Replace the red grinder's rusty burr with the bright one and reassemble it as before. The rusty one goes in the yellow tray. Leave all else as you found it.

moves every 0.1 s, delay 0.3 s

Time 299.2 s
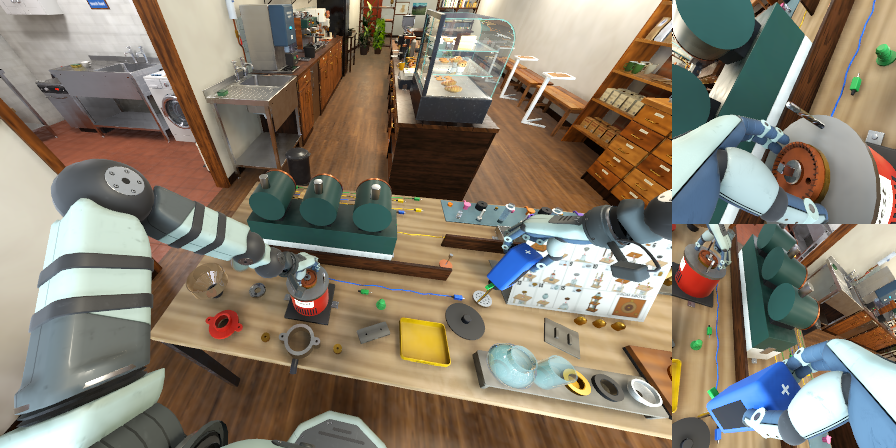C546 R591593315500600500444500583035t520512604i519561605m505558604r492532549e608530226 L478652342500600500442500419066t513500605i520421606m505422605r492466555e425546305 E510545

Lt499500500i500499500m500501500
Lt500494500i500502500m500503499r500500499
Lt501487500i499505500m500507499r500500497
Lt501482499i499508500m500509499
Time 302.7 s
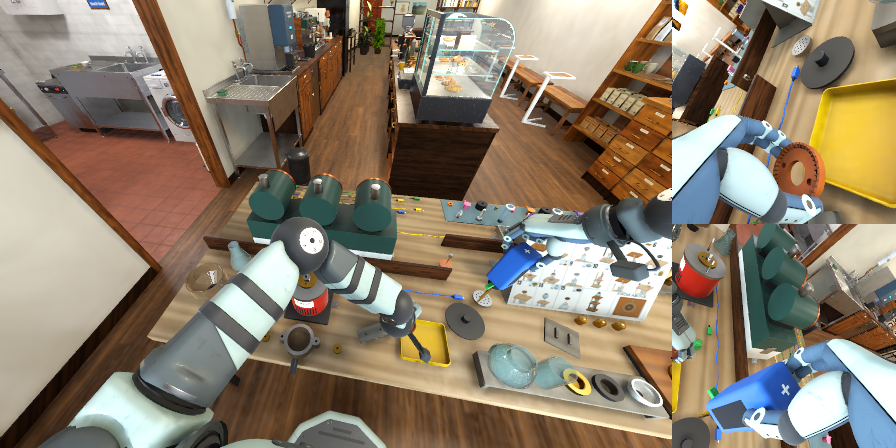C546 R591593315500600500444500583035t520512604i519561605m505558604r492532549e607530226 L552669311500600500431500428052t513494605i520430605m505429605r492464547e483571304 E510545

L513508493501501499500e507520491
L505503497e504509495
hold
hold
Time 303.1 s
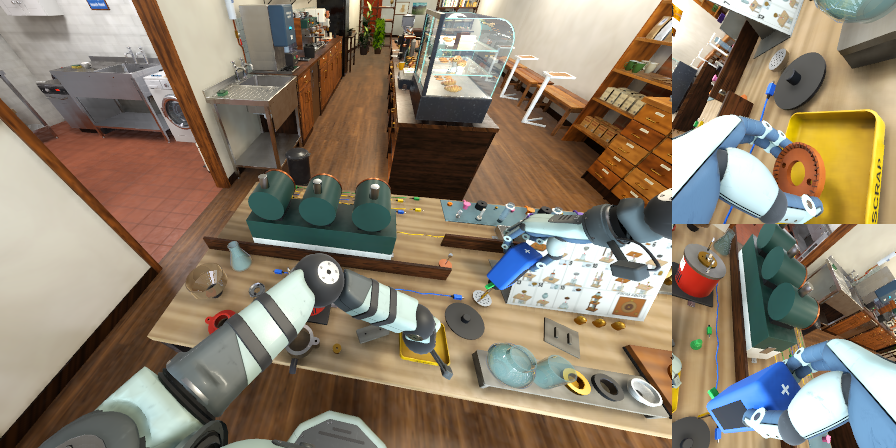C546 R590593315500600500444500583035t520512604i519561605m505558604r492532549e607530226 L564677306500600500429500430052t513494605i520430605m505429605r492464547e489588299 E510545

hold
hold
Lt500483498e497506501
L499499499e491519502
L498500498499500500500e485530502
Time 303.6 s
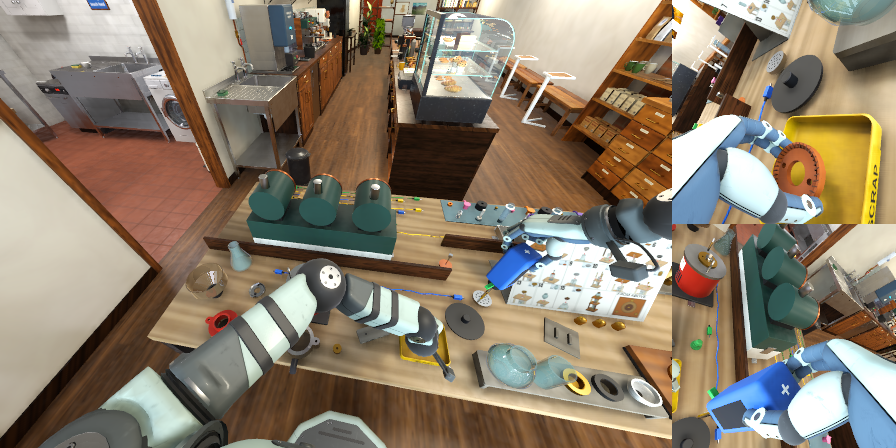C546 R590593315500600500444500583035t520512604i519561605m505558604r492532549e607530226 L565678305500600500428500430052t513494605i520430605m505429605r492464547e490590298 E510545

Le483531501
L498499498e485532497
Le486532494
L500499498e487531492
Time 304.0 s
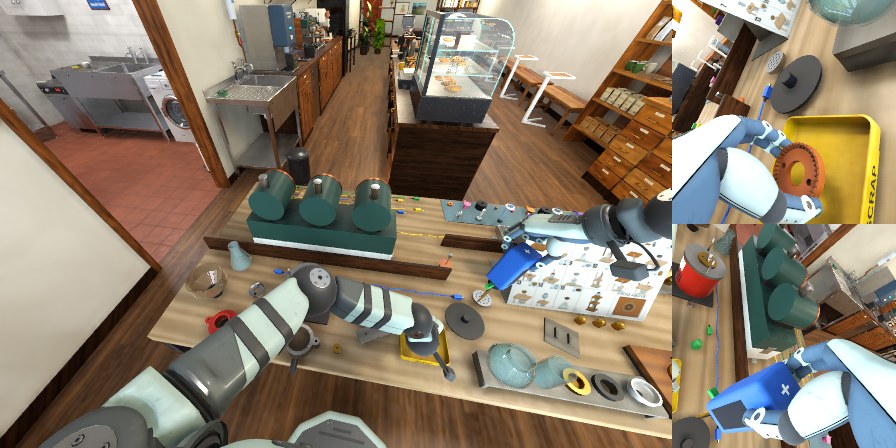C546 R590593315500600500444500583035t520512604i519561605m505558604r492532549e607530226 L565678305500600500429500430052t513494604i520430605m505429605r492464547e486596299 E510545

Le488530490
Le489529488
L499501499e493523488
L499506500501501501500e500512491
